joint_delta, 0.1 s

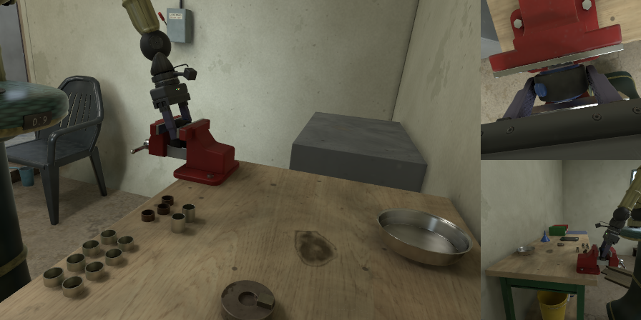R joints -78 41 -30 126 21 6 36, 363 320 99, 34 0 -94, 0 -100 0, 71. Torso joints 798. Camera 766 -424 320, -28 90 -33, 94 32 7

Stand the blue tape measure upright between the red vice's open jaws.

R501500501499500501500521
